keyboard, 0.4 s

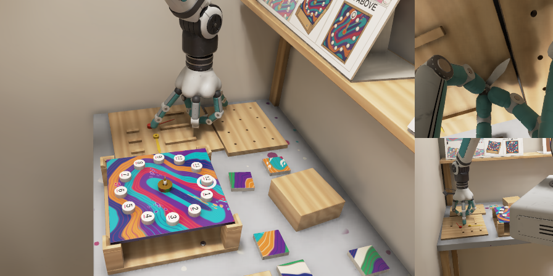R -1 484 722, 0 100 0, 53 0 -85, 8, tips 0 -11 132, 104 -34 137, 8 10 132, -7 10 132, -99 -32 140. Base. Camera 510, 3 59 80, 100 -5 0

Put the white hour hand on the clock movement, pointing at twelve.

> a14 r35 s77 e11 x8 index -8 2 5
